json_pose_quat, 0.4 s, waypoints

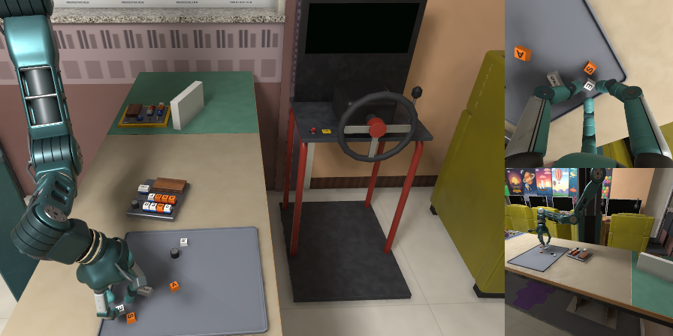R 11 -427 836, 0 0 -100, -99 16 0, 25, tips 0 -21 153, 18 10 153, -18 10 152. Base. Camera -61 -949 1495, 50 64 -58, 79 -62 1
{"arm": {"position": [0.011, -0.427, 0.836], "rotation": [0.002, 0.646, -0.763, 0.001], "gripper": 0.025, "thumb": [0.000, -0.021, 0.153], "index": [0.018, 0.010, 0.153], "middle": [-0.018, 0.010, 0.152]}, "base": [0.000, 0.000, 0.000]}

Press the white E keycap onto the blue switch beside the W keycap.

{"arm": {"position": [0.009, -0.424, 0.846], "rotation": [-0.002, 0.519, -0.855, 0.000], "gripper": 0.026, "thumb": [0.000, -0.020, 0.153], "index": [0.019, 0.011, 0.153], "middle": [-0.018, 0.011, 0.152]}}
